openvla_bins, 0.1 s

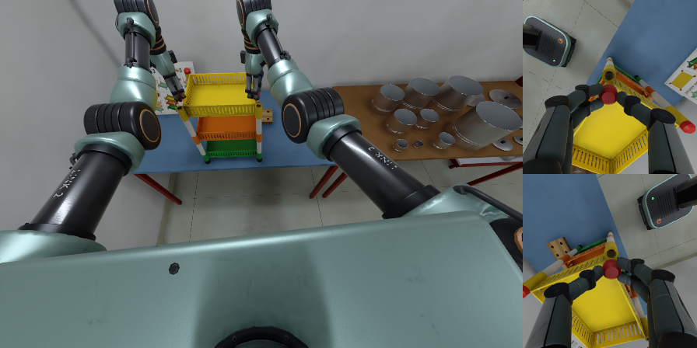R -18 -298 637, 0 45 89, -31 85 -43, 17, tips 0 -17 144, 12 17 146, -12 17 145. L -305 -292 633, -1 46 89, -54 -75 38, 16, tips 0 17 144, 12 -17 146, -12 -16 145. Base. Camera 901, 0 -45 -89

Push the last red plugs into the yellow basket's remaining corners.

131 130 130 126 127 126 4 128 128 128 128 128 128 128 128 128 123 132 128 128 128 128 4 128 128 128 128 128 128 128 128 128 128 128 128
